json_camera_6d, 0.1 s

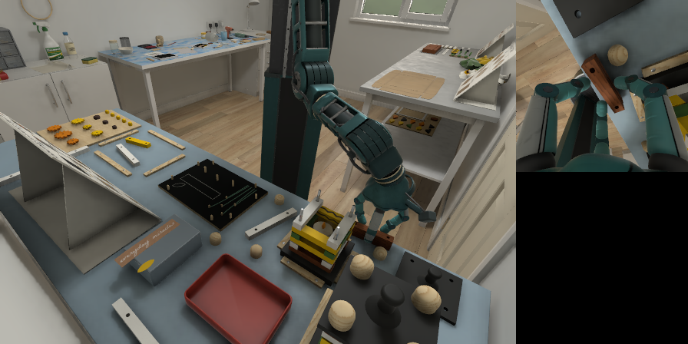R 272 134 634, -3 81 58, -100 -4 1, 41, tips 0 -29 152, 26 15 153, -24 14 152. Base. Camera 501, 3 -81 -58
{"arm": {"position": [0.272, 0.134, 0.634], "rotation": [-0.032, 0.584, -0.811, -0.999, -0.042, 0.009], "gripper": 0.041, "thumb": [0.000, -0.029, 0.152], "index": [0.026, 0.015, 0.153], "middle": [-0.024, 0.014, 0.152]}, "base": [0.000, 0.000, 0.000]}

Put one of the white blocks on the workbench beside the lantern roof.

{"arm": {"position": [0.272, 0.134, 0.634], "rotation": [-0.032, 0.584, -0.811, -0.999, -0.042, 0.009], "gripper": 0.045, "thumb": [0.000, -0.031, 0.152], "index": [0.028, 0.017, 0.153], "middle": [-0.026, 0.015, 0.152]}, "base": [0.000, 0.000, 0.000]}
